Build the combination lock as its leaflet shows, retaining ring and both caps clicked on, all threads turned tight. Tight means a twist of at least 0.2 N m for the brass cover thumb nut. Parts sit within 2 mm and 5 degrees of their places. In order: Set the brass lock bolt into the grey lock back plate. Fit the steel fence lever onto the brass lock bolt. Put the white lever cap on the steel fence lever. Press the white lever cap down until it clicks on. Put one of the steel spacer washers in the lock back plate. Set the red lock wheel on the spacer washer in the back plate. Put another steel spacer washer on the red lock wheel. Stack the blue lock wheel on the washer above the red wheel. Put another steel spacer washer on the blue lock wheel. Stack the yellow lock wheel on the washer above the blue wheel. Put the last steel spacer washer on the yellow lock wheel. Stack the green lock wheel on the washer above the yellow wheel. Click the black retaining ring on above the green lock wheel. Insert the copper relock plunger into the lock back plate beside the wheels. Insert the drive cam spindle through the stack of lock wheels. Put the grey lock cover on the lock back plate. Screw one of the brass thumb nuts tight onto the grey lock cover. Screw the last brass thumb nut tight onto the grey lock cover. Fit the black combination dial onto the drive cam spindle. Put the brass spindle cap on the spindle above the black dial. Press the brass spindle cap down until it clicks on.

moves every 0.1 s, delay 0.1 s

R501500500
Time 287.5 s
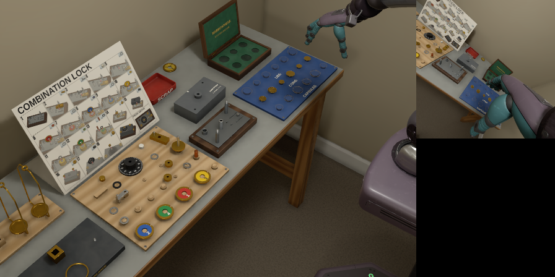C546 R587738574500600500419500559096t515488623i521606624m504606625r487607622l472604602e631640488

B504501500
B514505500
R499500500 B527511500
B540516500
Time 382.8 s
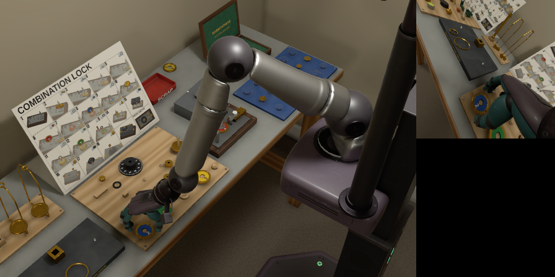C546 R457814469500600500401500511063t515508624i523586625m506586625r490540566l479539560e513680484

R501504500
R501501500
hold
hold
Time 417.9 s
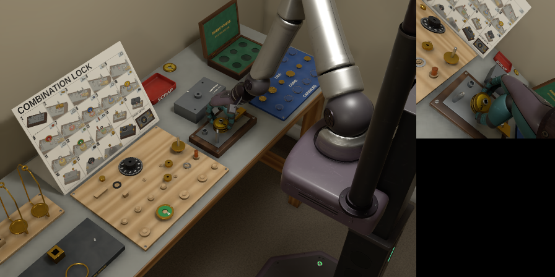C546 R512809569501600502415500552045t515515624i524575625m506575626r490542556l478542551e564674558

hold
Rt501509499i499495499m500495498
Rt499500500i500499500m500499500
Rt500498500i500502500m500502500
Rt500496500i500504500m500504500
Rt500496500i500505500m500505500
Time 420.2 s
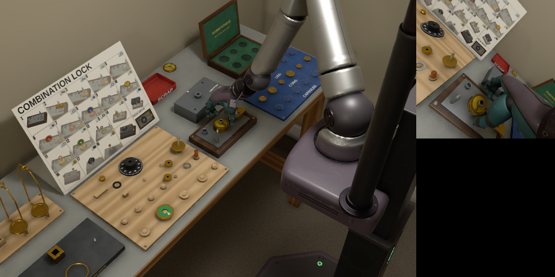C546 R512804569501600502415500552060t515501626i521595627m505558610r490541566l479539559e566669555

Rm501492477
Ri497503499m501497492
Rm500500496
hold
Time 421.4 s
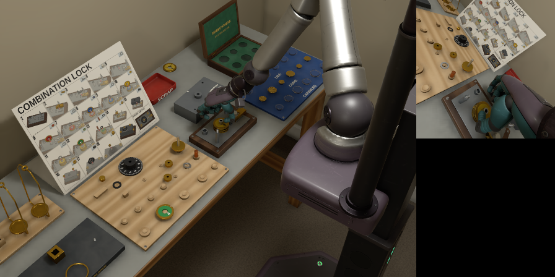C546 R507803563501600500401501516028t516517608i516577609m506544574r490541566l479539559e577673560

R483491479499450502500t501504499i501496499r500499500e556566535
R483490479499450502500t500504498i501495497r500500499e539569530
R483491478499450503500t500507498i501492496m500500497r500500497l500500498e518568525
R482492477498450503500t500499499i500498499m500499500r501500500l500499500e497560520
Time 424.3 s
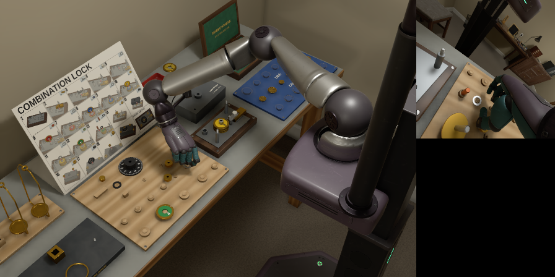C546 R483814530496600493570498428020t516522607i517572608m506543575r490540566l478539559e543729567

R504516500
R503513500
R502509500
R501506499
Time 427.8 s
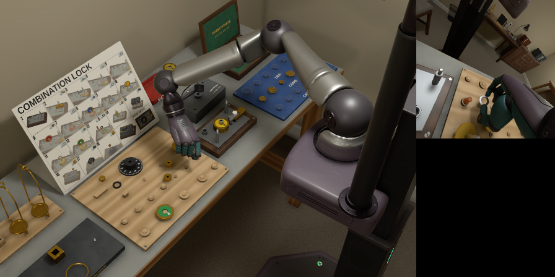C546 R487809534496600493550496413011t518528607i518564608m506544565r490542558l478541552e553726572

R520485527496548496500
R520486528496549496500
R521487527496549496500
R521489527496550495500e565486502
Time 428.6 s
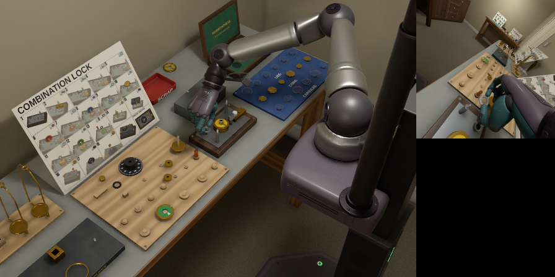C546 R500801552497599489443490418011t518528607i518564608m506544565r490542558l478541552e595717578

R520502527497549494500r500500501
R521503527497549494500t499502499r500500501l501499501
R520504525498546494500
R518506523498542495500t500503499i501495498m500500499r500500499
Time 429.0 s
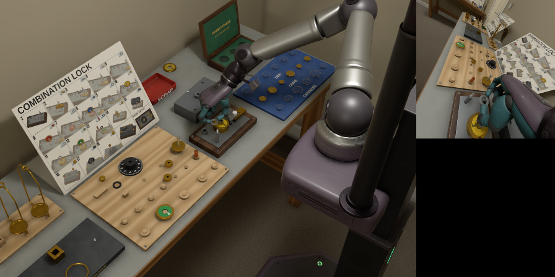C546 R506801562498599488408493462011t518528606i518564608m506544567r490542559l478541553e606706575

R514507519499534496500l500501499
R510508514499525497500
R506508508500515498500m500500499
R504507503t499501498i500496498m500499500
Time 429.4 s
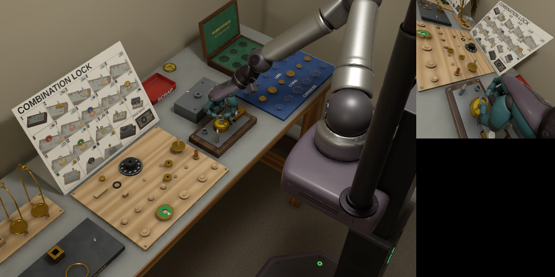C546 R511804569497599486400498504011t518528607i518564608m506544566r490542558l478541553e604693571

Rm500500501r500500501l501499501
Rm500500502
R500500499t500501499r500500501
hold
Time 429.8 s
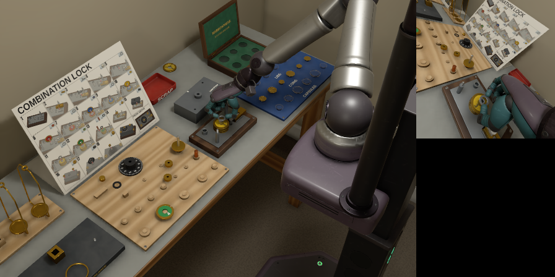C546 R512806570497599486401499510011t517528606i518564608m506544566r490542559l479540554e602692571

hold
hold
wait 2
R500499498500501500500
hold
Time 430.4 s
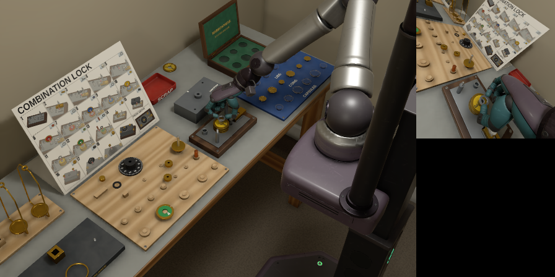C546 R512806570498599487401499510011t518528606i518563608m506544567r490542560l479540554e602692571

hold
R501499499500500500500
hold
hold
hold
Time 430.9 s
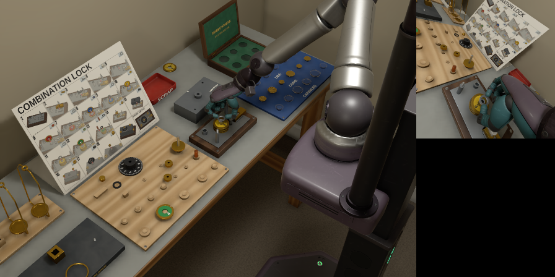C546 R512806570498599486401499511011t518528606i518563608m506544567r490542560l479540554e602692571

R500500499
R500500499501500501500
hold
R501500499502500502500
R500501499502500502500
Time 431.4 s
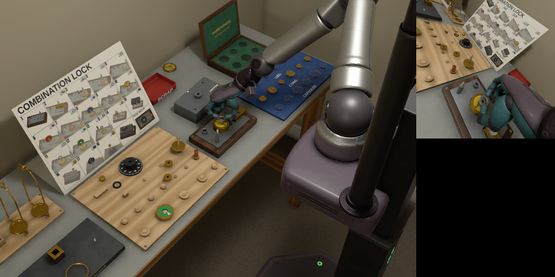C546 R512806570497599487401498511011t518528606i518563608m506544567r490542560l479540554e602692571

R500502499502500502500
R500505499
R501507499
R501509499
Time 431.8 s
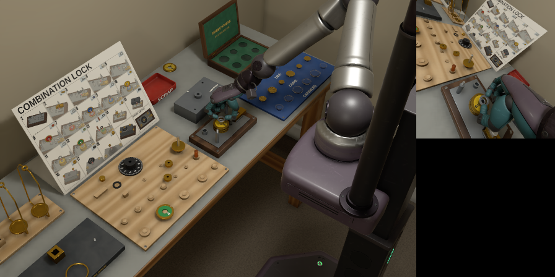C546 R512807570495599489401496511011t518528606i518563608m506544567r490542560l479540554e603693571

R501509499
R501507499
R500505499
hold
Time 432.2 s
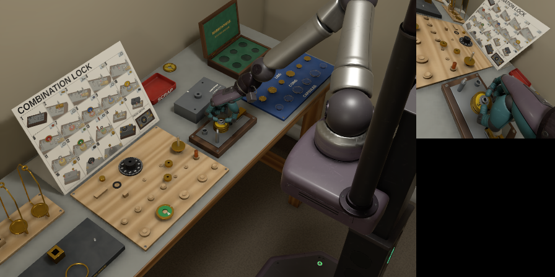C546 R512810570495599489401496511011t518528606i518563608m506544567r490542560l479540554e602695572

hold
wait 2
Ri500498499
Rt500501500i500499500
Rt500498500i500502500
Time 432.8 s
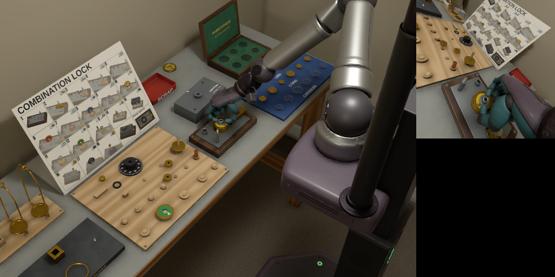C546 R512810570495599489401496511011t518528606i518564608m506544567r490542560l479540554e602696572

Rt500496500i500504500
Ri499505500
Rt499499500m500500503r500499503l500500502
Rm500499505r500498503l500500503
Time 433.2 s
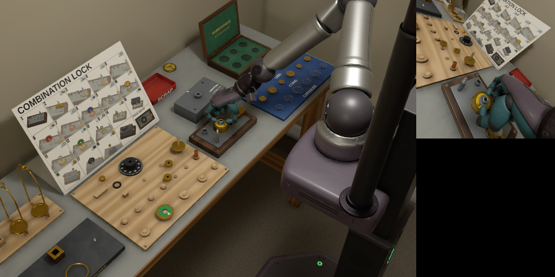C546 R512810570495599489401496511017t518524606i517568608m506544567r490542560l479540554e602696572

Ri500500499m500499505r500498503l500500503
R501498499m500500504r500500502
R501495499r500500502l500500502
R501490499r500500502
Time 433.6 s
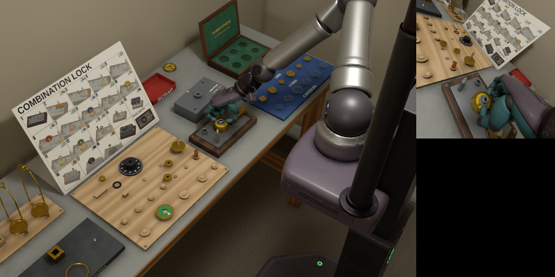C546 R512810570495599489401496511016t517525606i517568608m506543573r490540564l478540557e602696572

R500486499r500500502
R500485499l500499501
R500486499
R501490499
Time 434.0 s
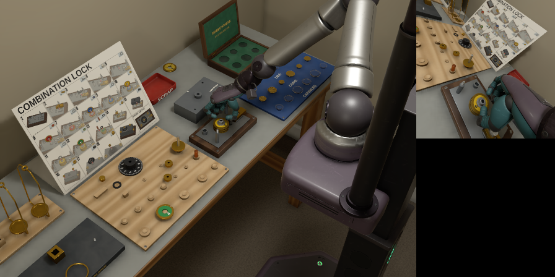C546 R512806570495599489401496511016t517525606i517568608m506544574r490540566l478539559e603693571

Rl501500500
hold
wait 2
R500499499t500500501i500501502m500500501
Rt501494509i500509511m499501512
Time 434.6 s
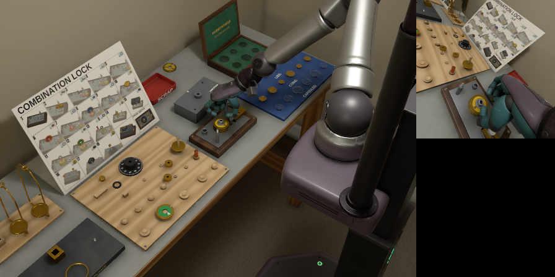C546 R512804570495599489401496511016t517525606i517568608m506544574r490540566l479539559e604691570

Rt501482516i502522517m499510532
Rt501472515i502531512m499539545
Rt498471507i505525504m501559535
R501499499t499482501i504509501m501542517
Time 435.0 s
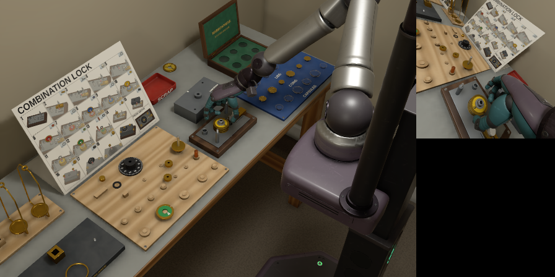C546 R512804570495599489401496511067t518501624i519598625m505568618r490540566l479539559e603691570

Rt498492499i504504500m501523502
Rt499497499m500510499
Rm500507499
R500499497t499513501i501488501m500489500
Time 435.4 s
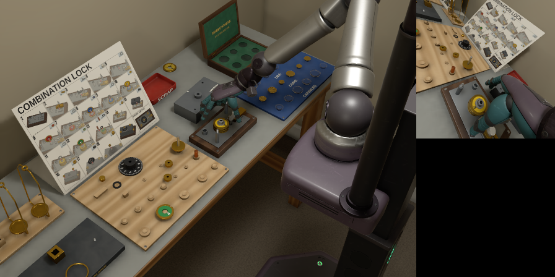C546 R512804570495599489401496511096t516488623i523605625m506605625r490540566l479539559e604691570

R498499493501501500500t499511501m500488500
R494500486501502500500t500514501i500489500m500489500
R488500475501504499500i500495500m500495500
R482501464501505499500i499500500r500500499
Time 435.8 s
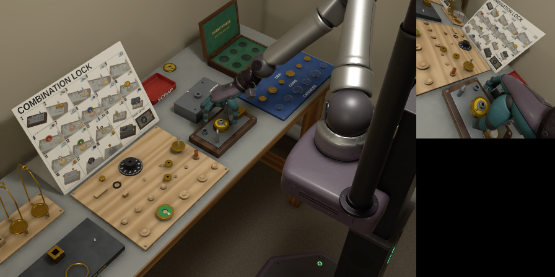C546 R511804567495599490401496512075t515502625i524591626m506592625r490540566l479539559e601690570

R477500453501507499500t500503500i500497500m500496500r500501500
R474500445502508498500t500503500m500495500
R472500441502509498500r500500501
R471500440503509498500t500499500i500501500m500499500
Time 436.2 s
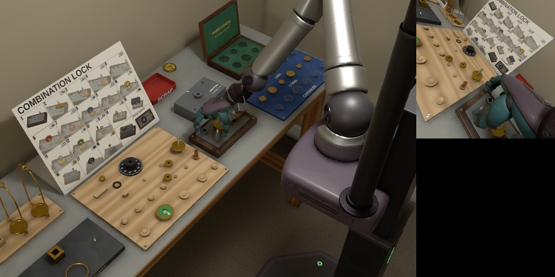C546 R503805552496599491402498520066t515507625i524588626m506587626r490541566l479539559e581680566

R472500440503509498500t500504500i500499500m500498500r500500499l500500499
R472500440503509498500t500501500i500498500m500499500r499500500l500500501
R472501439502509498500t500502500i500499500m500498500r500500499l500499500
R471501439502509498500t500499500i500499500m500501500r500500501l500500501
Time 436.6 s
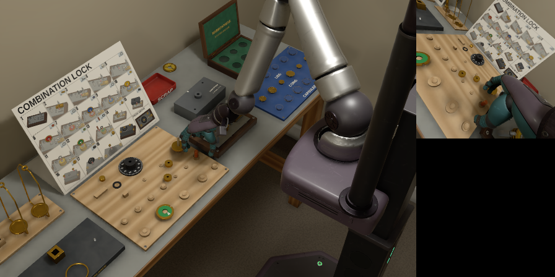C546 R493805532497600494405499530062t515509625i524587626m506585626r490540566l479539559e552673551

R471501439502509498500t500502500m500499500r500500499l500500499e443499443
R471500439503509499500t500506499i500498499m500497499r500500497l500500497
R472501439503509499500i500498500l501500497
R472501440502509499500t500497500i500501500m500502500r500500502l500500501
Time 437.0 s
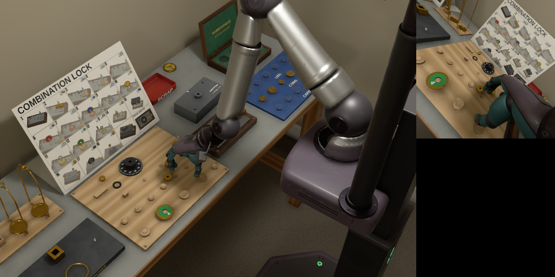C546 R483805512498600497408499540056t515513624i524585625m506583625r490540564l479539558e532672532

R473502442502509498500i500501500r500500502l500500502
R476502449502508499500r500500502e475509454
R481504458502506499500l500500501
R488504470501504499500
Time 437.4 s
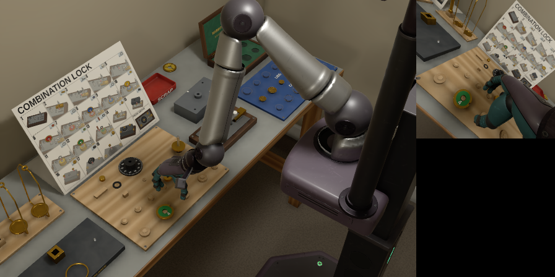C546 R474806493499600499413500549062t515509625i524586625m506586625r490540566l478539559e521674513

R493504481
R496503490500502500500
hold
hold
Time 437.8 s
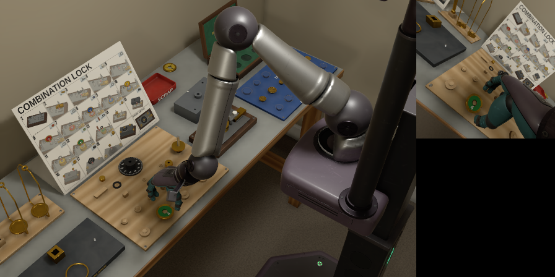C546 R471808487500600500414500552063t515508625i524586625m506586625r490540566l478539560e517676507

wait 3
R502499501
R502499502
hold
hold
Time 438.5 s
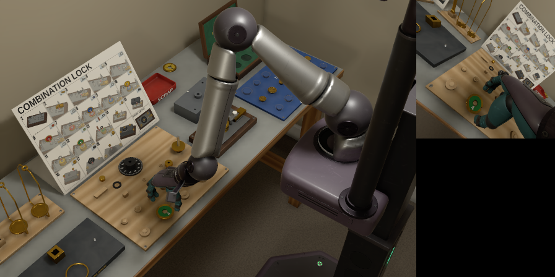C546 R471808487500600500415500552063t515508625i524586625m506586625r490540566l478539560e517677507

hold
R501502499
R500506498
R499512497
R498516496
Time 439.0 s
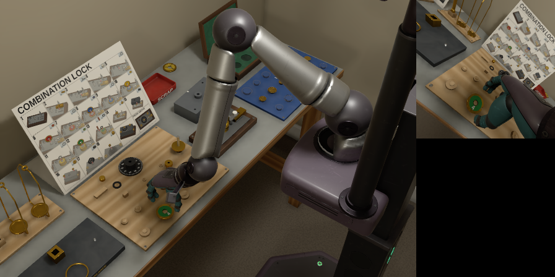C546 R471809486500600500415500552063t515508625i524586625m506586625r490540566l478539560e516678507

R499517496
R500515497
R501512499
R501508500
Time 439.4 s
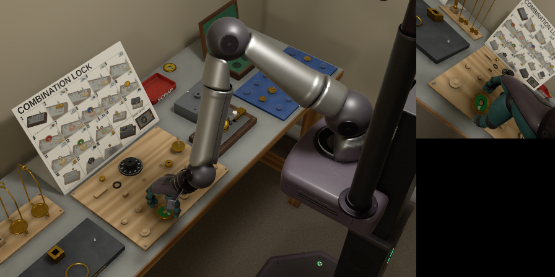C546 R471815485500600500415500552063t515508625i524586625m506586625r490540566l478539560e513683506

R501504500
hold
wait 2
Rt500504500i500495500m500495500
hold
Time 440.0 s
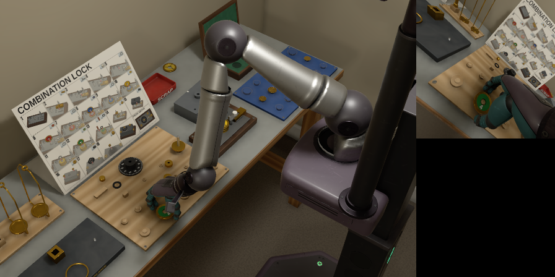C546 R470817485500600500415500552063t515508625i524586625m506586625r490540566l478539560e512685506

Rt500504500i500495500m500495500
Rt500504500i500495500m500495500
Ri500495500m500495500
Rt500504500i500495500m500495500
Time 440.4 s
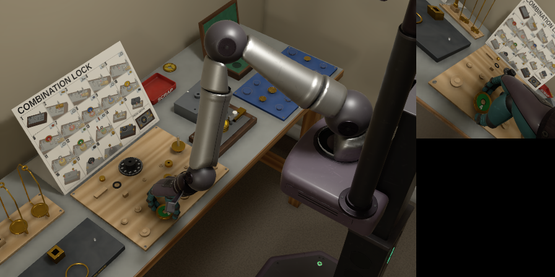C546 R470817485500600500415500552051t515513625i524579625m506579625r490540566l478539560e512685506

Rt500499500i500499500m500495500
Rt500503500i500499500m500499500
Rt500510499i499496500m500497499r500501498l501500498
Rt501517497i499493499m500494498r500500497
Rt501518497i499492499m500492498r500500497l501500497
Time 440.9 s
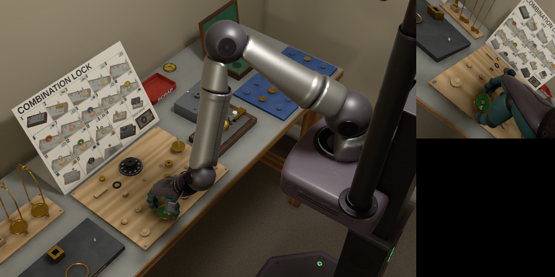C546 R470817485500600500415500552047t515515625i524576626m506576625r490540565l479539558e512685506

Rt501518497i499489498m500490497r500500497
Rr500500497l501500497
Rr500500497
Rr500500497l500500498
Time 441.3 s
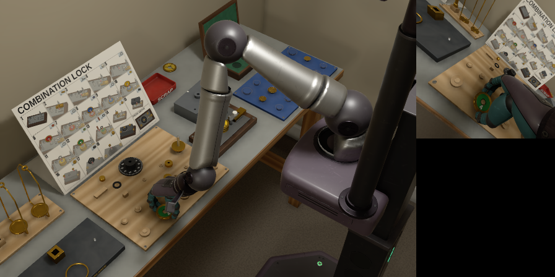C546 R470817485500600500415500552045t516515624i524576625m506575625r490540561l479539555e512685506

Rm500491498r500501497l500500498
hold
R501496500r499501498l500501498
R502492501
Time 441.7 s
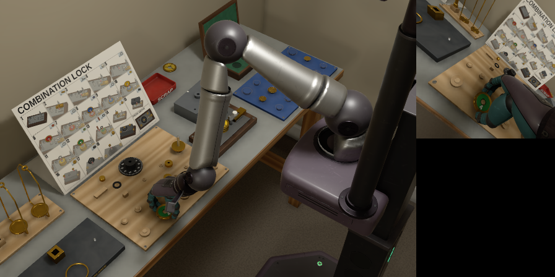C546 R470817485500600500415500552045t516515624i524576625m506575625r491541558l479539553e512685506

R503486504
R506482509r500501499l500501499
R511478518
R516475528
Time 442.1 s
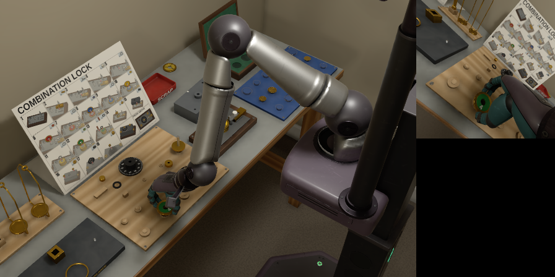C546 R471812487500600500415500552045t516515624i524576625m506575625r490542556l478541551e514681507

R522476541
R526478549
R529480555
R531480557499499501500e537477536
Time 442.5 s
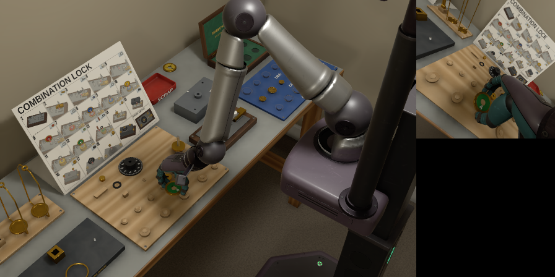C546 R478805500500600500415500552045t516515624i524576625m506575625r490542556l478541551e522672513

R532481559e540479537
R532482560e543481536
R532485560e543484533
R533488560e544488533
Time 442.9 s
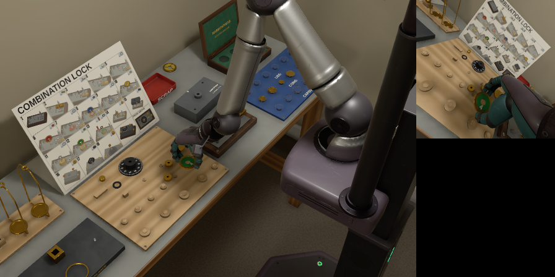C546 R487799520499600499414500551045t516515624i524576625m506575625r490542556l478541551e535665525

R533492560e544493534
R533495561
R533497561
R533498561
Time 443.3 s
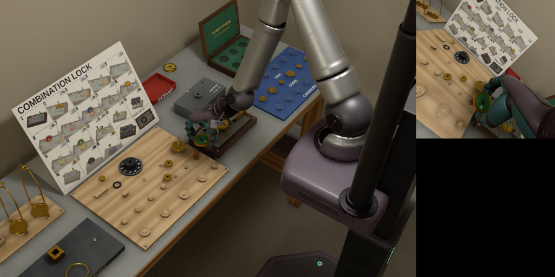C546 R498796540499600499414500551045t516515624i524576625m506575625r490542556l478541551e549662537

R532499560
R531501557
R526505548500500501500
R521509538
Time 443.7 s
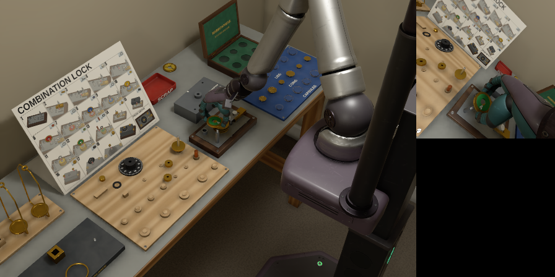C546 R508796560499600499414500551045t516515624i524576625m506575625r490542556l478541551e565663547

R514514525
R508515514
R503513506
R502510502
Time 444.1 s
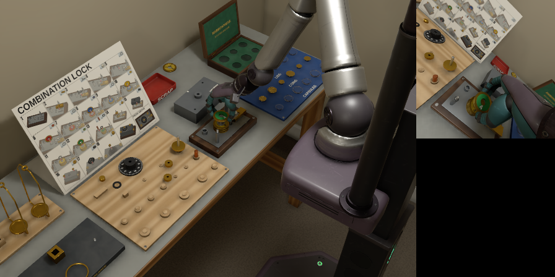C546 R512801569498600499414499551045t516515624i524576625m506575625r490542556l478541551e573668555

R501505500
hold
hold
hold
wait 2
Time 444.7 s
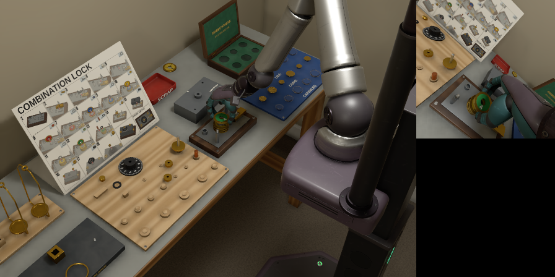C546 R512803569498600499414499551045t516515624i524576625m506575625r490542556l478541551e572670557

R500500498
hold
hold
Rt500518497r500501500l500501500
hold
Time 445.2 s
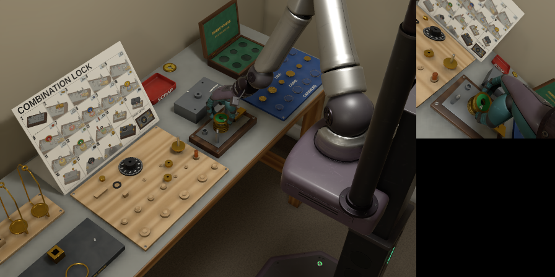C546 R512803569498600499414499551045t516515624i524576625m506575625r490542556l478541551e572670557

hold
hold
R500501500
R500504500
R500506500500501499500
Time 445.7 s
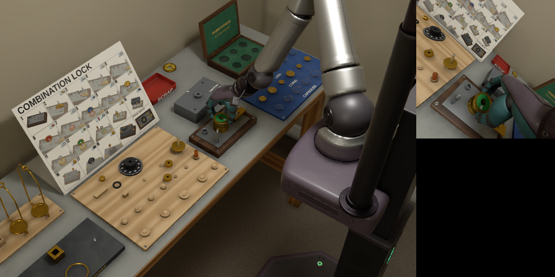C546 R512803569498600499414499551045t515516624i524576625m506575625r490543556l478542551e572670557

R501507499
R501507499
R501506499500500500500
R501505499
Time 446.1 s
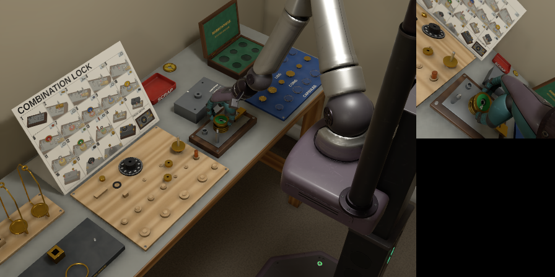C546 R512805569499600499415500552045t515516624i524576625m506575625r490543556l478542551e570672558

hold
hold
hold
Rt501514498i500493499m500493498
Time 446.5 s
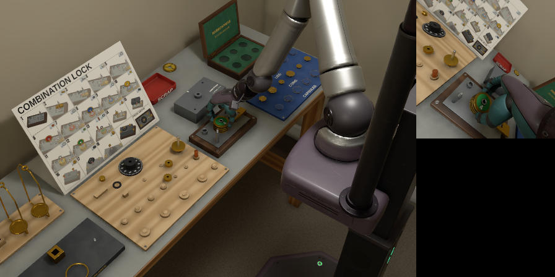C546 R512807569499600499414500552045t515516624i524576625m506575625r490543556l478542551e570673559

Rt500505500i500497500m500498500
Rt500499500i500501500m500501500
Rt500497500i499503500m500503500
Rt500496500i500505500m500505500
Ri500504500
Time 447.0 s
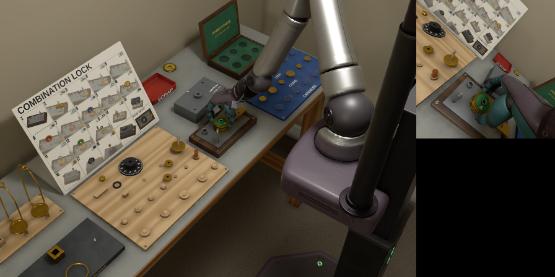C546 R512807569499600499414500552049t515513625i524578626m506577625r490543556l478542551e570673559

Rt500499500m500503500r500499502l500499502
Rr500497503
Rt500501500r500498506l501498505
R501495499r500499504l500499504
